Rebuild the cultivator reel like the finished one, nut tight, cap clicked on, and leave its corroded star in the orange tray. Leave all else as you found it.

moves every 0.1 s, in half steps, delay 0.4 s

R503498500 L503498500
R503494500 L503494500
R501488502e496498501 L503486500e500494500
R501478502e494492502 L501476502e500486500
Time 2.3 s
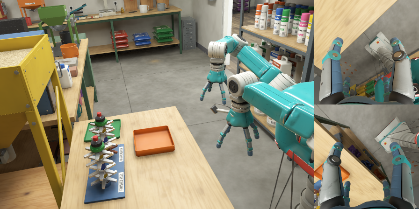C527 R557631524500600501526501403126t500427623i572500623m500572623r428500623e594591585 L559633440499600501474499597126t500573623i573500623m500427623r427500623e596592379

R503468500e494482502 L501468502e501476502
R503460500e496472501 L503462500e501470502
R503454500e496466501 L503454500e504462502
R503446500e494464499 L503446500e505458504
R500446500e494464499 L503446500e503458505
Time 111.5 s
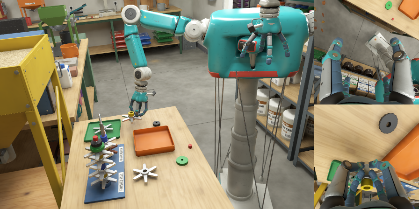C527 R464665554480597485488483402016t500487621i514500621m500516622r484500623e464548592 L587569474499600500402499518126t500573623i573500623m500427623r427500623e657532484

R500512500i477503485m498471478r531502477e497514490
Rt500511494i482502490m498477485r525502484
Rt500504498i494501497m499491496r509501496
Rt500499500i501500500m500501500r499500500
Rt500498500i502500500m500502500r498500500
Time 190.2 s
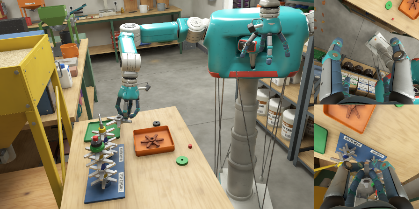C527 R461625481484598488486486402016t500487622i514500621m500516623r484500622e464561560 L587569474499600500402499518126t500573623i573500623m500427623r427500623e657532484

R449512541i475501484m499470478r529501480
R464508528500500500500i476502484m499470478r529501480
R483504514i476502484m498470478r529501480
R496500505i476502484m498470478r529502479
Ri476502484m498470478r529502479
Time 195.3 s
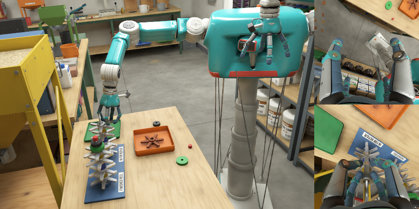C527 R438640498485598489489487401029t500480622i520500622m500522623r478500622e462561571 L587569474499600500402499518126t500573623i573500623m500427623r427500623e657532484

R553496489503490498500t500489500i512500500
R564514479502488496500
R576528473504484495500
R587534467505480497500
R592540467505480497500e504536450
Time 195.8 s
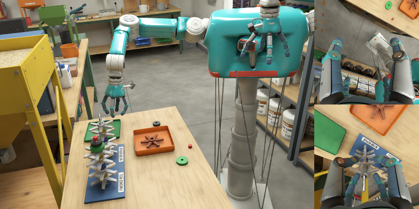C527 R446631501486598489492488401055t500466624i533500624m500534624r466500624e462555575 L587569474499600500402499518126t500573623i573500623m500427623r427500623e657532484

R592544467505480497500e506538449
R590548468504480495500e511540446
R587552470507480495500
R584554470505480497500
R584558470505480497500
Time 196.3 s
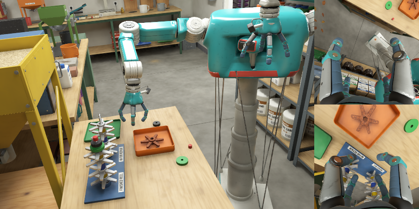C527 R467639493491599491507492401065t500461623i539500623m500539624r461500624e462562567 L587569474499600500402499518126t500573623i573500623m500427623r427500623e657531484

R582558471505480497500
R581556469505480497500
R580554470505482497500
R575552474506482498500
R557540479504486499500
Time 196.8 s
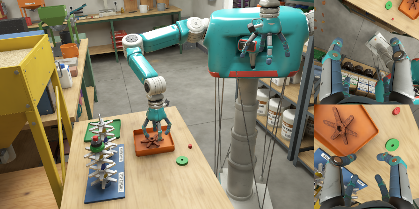C527 R491654485496600495525496403065t500461623i539500623m500539624r461500624e467575551 L587569474499600500402499518126t500573623i573500623m500427623r427500623e657531484

R538526488502490499500
R519510496
hold
hold
hold
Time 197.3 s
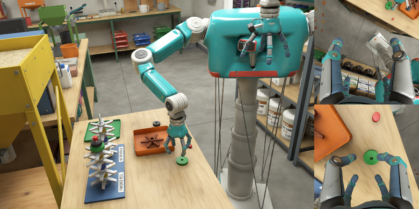C527 R511668477499600500541500409065t500461623i539500623m500539624r461500624e478588537 L587569473499600500402499518126t500573623i573500623m500427623r427500623e657531484

hold
R500510500
R500526500
R500538503
R501540502
R501534502e511514492
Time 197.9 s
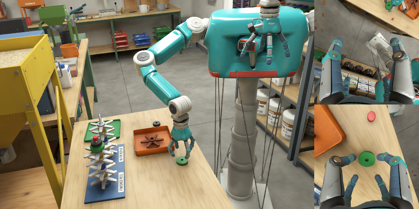C527 R513670477500600500543500410065t500461623i539500623m500539624r461500624e479590535 L587569474499600500402499518126t500573623i573500623m500427623r427500623e657531484

R501524502
R500510500500500500500
R500502503
hold
Rt500504500i496500500m500495500r505500500
